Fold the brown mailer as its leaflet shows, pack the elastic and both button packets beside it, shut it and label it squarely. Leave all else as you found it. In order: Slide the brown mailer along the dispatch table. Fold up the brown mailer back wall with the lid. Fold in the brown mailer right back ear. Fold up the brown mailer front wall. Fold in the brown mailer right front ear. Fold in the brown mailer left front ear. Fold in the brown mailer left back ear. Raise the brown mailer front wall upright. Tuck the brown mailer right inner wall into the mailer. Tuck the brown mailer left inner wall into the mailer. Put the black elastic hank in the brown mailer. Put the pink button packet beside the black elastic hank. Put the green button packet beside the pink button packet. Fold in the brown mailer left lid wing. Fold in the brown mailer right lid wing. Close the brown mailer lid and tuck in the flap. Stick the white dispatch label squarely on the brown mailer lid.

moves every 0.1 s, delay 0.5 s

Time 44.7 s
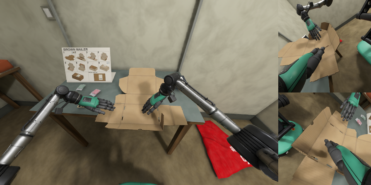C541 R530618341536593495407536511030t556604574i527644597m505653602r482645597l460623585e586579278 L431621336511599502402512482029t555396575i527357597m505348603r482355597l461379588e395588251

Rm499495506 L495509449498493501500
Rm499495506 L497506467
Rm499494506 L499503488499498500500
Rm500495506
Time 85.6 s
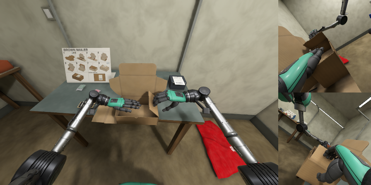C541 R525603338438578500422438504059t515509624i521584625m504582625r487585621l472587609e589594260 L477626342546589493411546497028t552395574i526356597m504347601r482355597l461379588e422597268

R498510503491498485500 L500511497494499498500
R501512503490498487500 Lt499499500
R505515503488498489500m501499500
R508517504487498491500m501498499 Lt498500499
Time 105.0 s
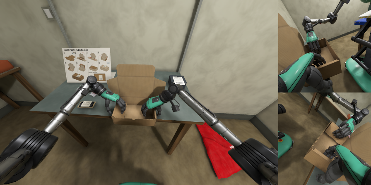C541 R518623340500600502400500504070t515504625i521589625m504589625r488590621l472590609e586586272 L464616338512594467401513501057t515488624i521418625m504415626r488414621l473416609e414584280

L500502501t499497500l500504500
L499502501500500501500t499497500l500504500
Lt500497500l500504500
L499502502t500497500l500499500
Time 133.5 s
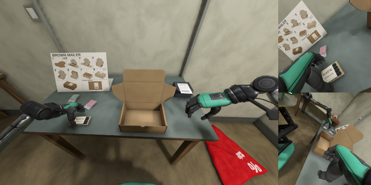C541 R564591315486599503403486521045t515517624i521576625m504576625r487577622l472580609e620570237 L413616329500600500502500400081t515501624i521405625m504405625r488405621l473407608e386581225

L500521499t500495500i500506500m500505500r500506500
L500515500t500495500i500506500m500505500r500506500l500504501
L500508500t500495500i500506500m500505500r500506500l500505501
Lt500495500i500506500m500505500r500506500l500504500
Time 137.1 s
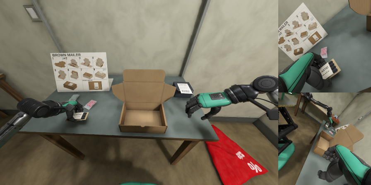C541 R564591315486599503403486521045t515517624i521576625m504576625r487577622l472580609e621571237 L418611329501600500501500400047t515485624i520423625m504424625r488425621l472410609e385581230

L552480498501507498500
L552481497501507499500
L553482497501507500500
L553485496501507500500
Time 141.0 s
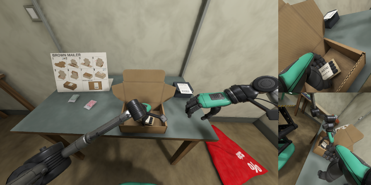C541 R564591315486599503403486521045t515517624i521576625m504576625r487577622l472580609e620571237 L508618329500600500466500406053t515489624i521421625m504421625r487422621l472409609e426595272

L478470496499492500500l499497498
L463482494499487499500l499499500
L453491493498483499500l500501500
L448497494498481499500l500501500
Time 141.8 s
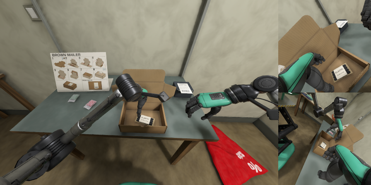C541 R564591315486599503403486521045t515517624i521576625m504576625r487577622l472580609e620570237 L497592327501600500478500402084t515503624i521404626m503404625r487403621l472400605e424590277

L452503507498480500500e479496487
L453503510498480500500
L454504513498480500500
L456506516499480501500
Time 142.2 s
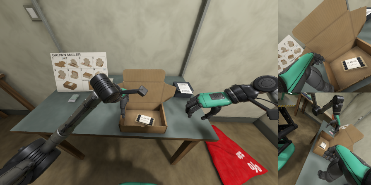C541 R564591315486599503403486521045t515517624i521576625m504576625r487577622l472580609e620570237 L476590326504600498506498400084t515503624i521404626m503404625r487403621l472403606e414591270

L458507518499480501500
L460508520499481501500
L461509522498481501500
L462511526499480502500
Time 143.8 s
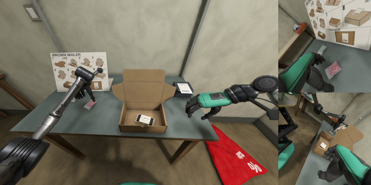C541 R564591315486599503403486521045t515517624i521576625m504576625r487577622l472580609e620570237 L415609361502600498592497461084t515503624i521404626m503404625r487403621l472404607e412585276

L499514500501501500500t500496500i500504500m501505500r500505500l500505502e496502495
L497526500501502500500t500496500i500504500m500505500r500505500l500505502
L497527500500502500500t500496500i500504500m500505500r500506500l500505501
L499520499t500496500i500504500m500505500r500505500
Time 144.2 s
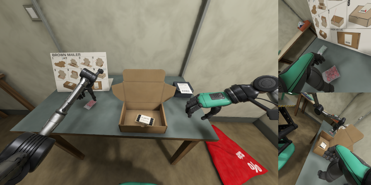C541 R564591315486599503403486521045t515517624i521576625m504576625r487577622l472580609e620570237 L413611363500600499594500465084t515503624i521404626m503404625r487403621l472404607e413585277

L501511500t500496500i500504500m500505500r500505500l500503500
Lt500496500i500504500m500505500r500505500l500503500
L500501500t500496500i500504500m500505500r500505500l500504500
Lt500496500i500504500m500505500r500505500
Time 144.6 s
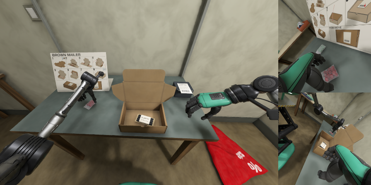C541 R564591315486599503403486521045t515517624i521576625m504576625r487577622l472580609e620570237 L412618363500600500593500464075t515499625i521408626m504409625r487408621l473410609e412587274

Lt500496500i500504500m500505500r500505500l500503500
Lt500496500i500505500m500505500r500505500l500503500
Lt500496500i500505500m500505500r500505500l500503500
Lt500496500i500505500m500505500r500505500l500503500
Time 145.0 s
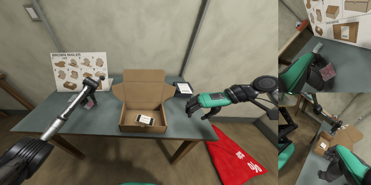C541 R564591315486599503403486521045t515517624i521576625m504576625r487577622l472580609e620570237 L413622363500600500593500463065t515494625i521413626m504415625r487415621l473416610e413588274

Lt500496500i500505500m500505500r500505500l500503500
Lt500495500i500505500m500505500r500505500l500503500
Lt500495500i500505500m500505500r500505500l500503500
Lt500495500i500506500m500505500r500505500l500503500
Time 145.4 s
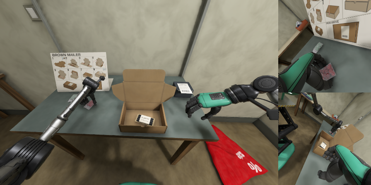C541 R564591315486599503403486521045t515517624i521576625m504576625r487577622l472580609e620570237 L413622363500600500593500463054t515489625i521419626m504422625r488421621l473420610e413588273

Lt500495500i500506500m500505500r500505500l500503500
Lt500495500i500506500m500505500r500505500l500504500
Lt500494500i500506500m500505500r500505500l500504500
Lt500494500i500506500m500506500r500505500l500504500
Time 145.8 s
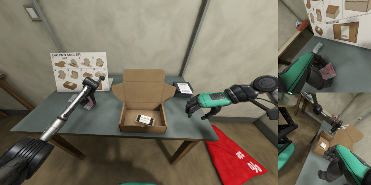C541 R564591315486599503403486521045t515517624i521576625m504576625r487577622l472580609e620570237 L413622363500600500593500463043t515484625i521425626m504428625r488427621l473424610e413588273

Lt500493500i500506500m500506500r500505500l500505500
Lt500493500i500507500m500506500r500505500l500505500
Lt500493499i500507499m500506499r500505500l500506500
Lt500492499i500508499m500507499r500505500l500506500
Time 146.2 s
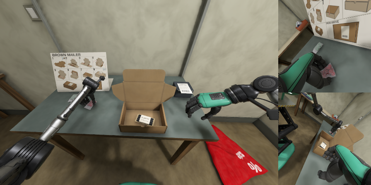C541 R564591315486599503403486521045t515517624i521576625m504576625r487577622l472580609e620570237 L412622363500600500593500463032t515480625i521432626m504434626r488433622l473428610e413588273

Lt500492499i500507499m500506499r500505500l500506500
Li500506500m500506500r500506500l500506500
Lt500493500i500506500m500506500r500506500l500506500
Lt500493499i500507499m500506499r500506500l500506499
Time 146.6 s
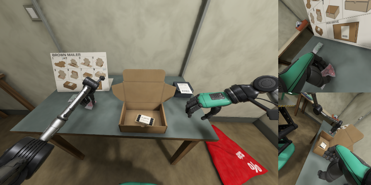C541 R564591315486599503403486521045t515517624i521576625m504576625r487577622l472580609e620570237 L412622363500600500593500463020t515474625i521438626m504440626r487439622l472434610e413588274

Lt500492499i500508498m500507499r500506499l500506499
L500499500t500494499i500504499m500503499l500506500
L500494500t500489497i499506498m500503498
L500487500t501483495i499509497m501505497
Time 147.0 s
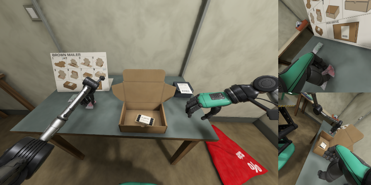C541 R564591315486599503403486521045t515517624i521576625m504576625r487577622l472580609e620570237 L412622363500600500593500463009t515470625i521445626m504446626r487446622l472442610e413588274

L500475500t501482494i499510496r500501500
L500468500
L500476500
L500490499
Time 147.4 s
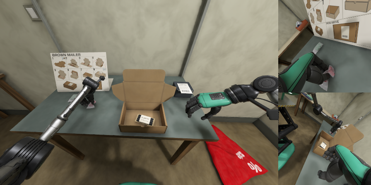C541 R564591315486599503403486521045t515517624i521576625m504576625r487577622l472580609e620570237 L413622363500600500593500463004t516468626i521448626m504450626r487452621l472450609e413588274

hold
L500500500
hold
hold
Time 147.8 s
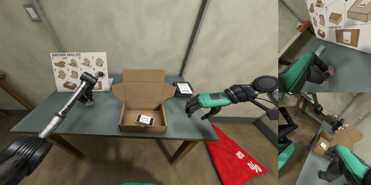C541 R564591315486599503403486521045t515517624i521576625m504576625r487577622l472580609e620570237 L413612363500600500593500463001t516466625i521448626m505450626r487453622l472451609e412585276

hold
hold
L501500500
hold
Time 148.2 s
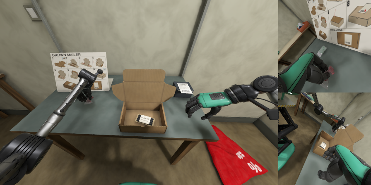C541 R564591315486599503403486521045t515517624i521576625m504576625r487577622l472580609e620570237 L413611363500600500593500463001t516465625i521448626m505450626r487453622l472451609e412585276

hold
hold
hold
hold
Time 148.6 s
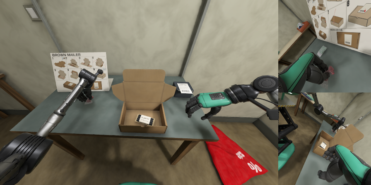C541 R564591315486599503403486521045t515517624i521576625m504576625r487577622l472580609e620570237 L413611363500600500593500463001t516465625i521448626m505449626r487453622l472451609e412585276

hold
Lm500506497
hold
hold
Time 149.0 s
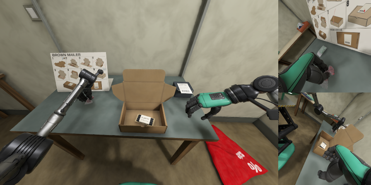C541 R564591315486599503403486521045t515517624i521576625m504576625r487577622l472580609e620570237 L413611363500600500593500463001t515465625i521448626m505449626r487453622l472451609e412585276

hold
hold
hold
hold
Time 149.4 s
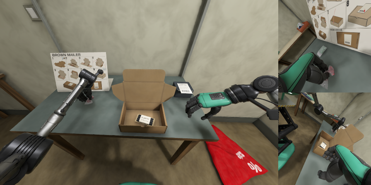C541 R564591315486599503403486521045t515517624i521576625m504576625r487577622l472580609e620570237 L413611363500600500593500463001t515465625i521448626m504449626r487453622l472451609e412585276

hold
hold
hold
hold
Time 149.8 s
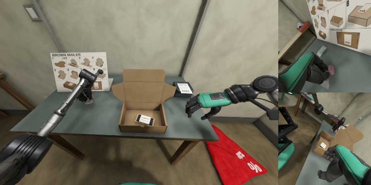C541 R564591315486599503403486521045t515517624i521576625m504576625r487577622l472580609e620570237 L413611363500600500593500463001t516465625i521448626m504450626r487453621l472451609e412585276

hold
L507493488500508499500
L514486476500515498500
L519481469501519498500
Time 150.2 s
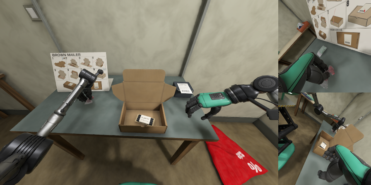C541 R564591315486599503403486521045t515517624i521576625m504576625r487577622l472580609e620570237 L413611363500600500593500463001t516465625i521448626m504450626r487453621l472451609e412585276

L522480470500519499500e481502479
L526480472500520499500
L528480475500520499500
L530481476500519499500
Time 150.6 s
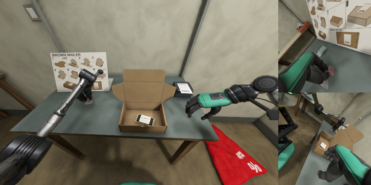C541 R564591315486599503403486521045t515517624i521576625m504576625r487577622l472580609e620570236 L415610360501600500590499457001t516465625i521448626m504450626r487453621l472451609e409587271

L532481477500519499500
L533482478500519499500
L534484480500520500500
L536486482500520500500
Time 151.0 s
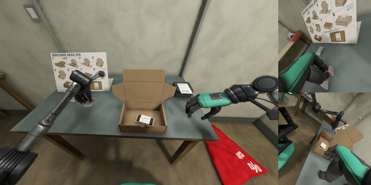C541 R564591315486599503403486521045t515517624i521576625m504576625r487577622l472580609e620570237 L425602348502600501575499434001t516465625i521448626m504450626r487453621l472451609e403587264

L538488484500520500500
L539490486500519500500e506499508
L539491487500519500500
L539493488500519500500
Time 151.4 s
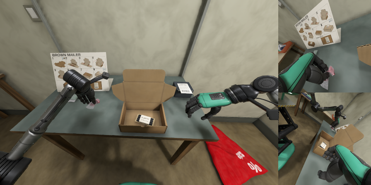C541 R564591315486599503403486521045t515517624i521576625m504576625r487577622l472580609e620570237 L438594339502600501555499416001t516465625i521448626m504450626r487453621l472451609e402588263

L540496490500520500500
L541499491500520500500
L542500493500519500500
L543503494500519500500
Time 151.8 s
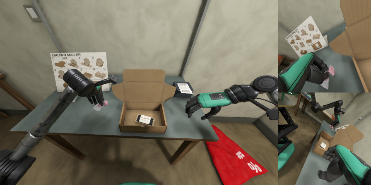C541 R564591315486599503403486521045t515517624i521576625m504576625r487577622l472580609e620570237 L454590333501600501529500404001t516465625i521448626m504450626r487453621l472451609e404588266

L543505495500519500500
L543507497500519501500
L541510498500518501500
L530519499500513500500
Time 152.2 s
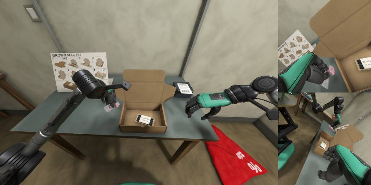C541 R564591315486599503403486521045t515517624i521576625m504576625r487577622l472580609e620571237 L470589329501600500501500400001t516465625i521448626m504449626r487453621l472451609e411589271

L517529500500508499500
L506536500
L500538500
L499537500
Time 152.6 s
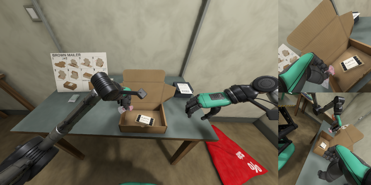C541 R564591315486599503403486521045t515517624i521576625m504576625r487577622l472580609e620571237 L488591328499600500475500403001t516465625i521448626m504449626r487453621l472451609e419589276

L499535500e491505487
L500527500
L499519499
L500509500
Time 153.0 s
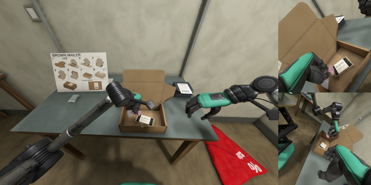C541 R564591315486599503403486521045t515517624i521576625m504576625r487577622l472580609e620571237 L495603328500600500465500406001t516465625i521448626m504449626r487453621l472451609e418593271

hold
hold
L500500499
hold
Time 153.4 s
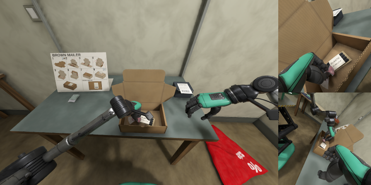C541 R564591315486599503403486521045t515517624i521576625m504576625r487577622l472580609e620570237 L495616327500600500465500406001t516465625i521448626m504449626r487453621l472451609e415595266

hold
hold
hold
hold
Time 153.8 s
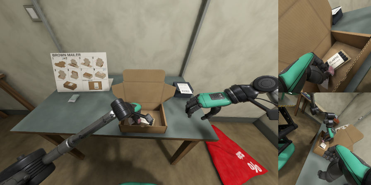C541 R564591315486599503403486521045t515517624i521576625m504576625r487577622l472580609e620570237 L495617328500600500465500406001t515465625i521448626m504449626r487453621l472451609e415595266

hold
hold
hold
hold
